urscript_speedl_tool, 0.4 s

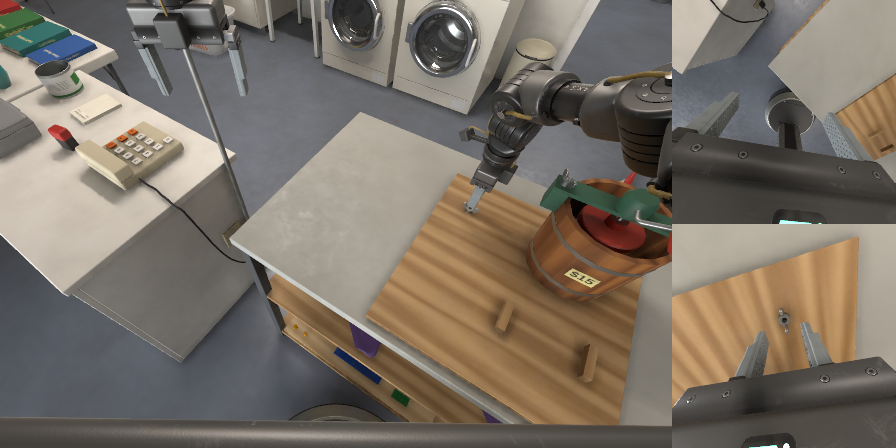R 344 612 523, 0 100 -1, 59 1 80, 43. L -205 292 473, 0 100 0, 100 0 -1, 110. Camera 687, 0 81 58, 100 0 0

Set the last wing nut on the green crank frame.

speedl(in_tool([0.001, -0.001, 0.008, 0.00, 0.00, -0.05]), a=5) # right
rq_move(155) # right
speedl(in_tool([0.000, 0.000, 0.000, 0.00, 0.00, 0.00]), a=5) # left
rq_move(0) # left
